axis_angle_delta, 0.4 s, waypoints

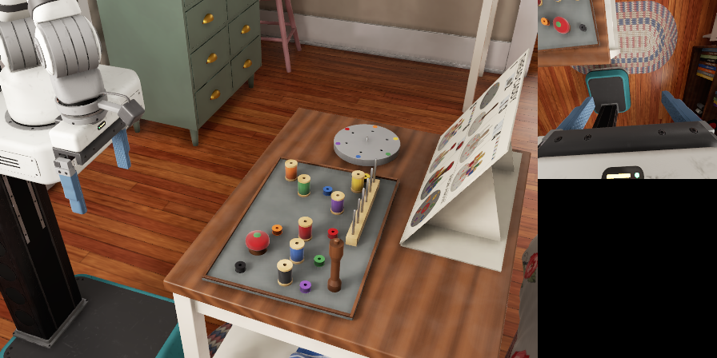R 362 -233 1055, 0 0 -100, 0 -100 0, 110. Base. Camera 880 -811 1595, -31 74 -60, 93 36 -3

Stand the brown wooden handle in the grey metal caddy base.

position: -0.2 0.2 0.2; rotation: -0.71 -0.70 0.03 0.2
base: 3.7 0.0 0.0
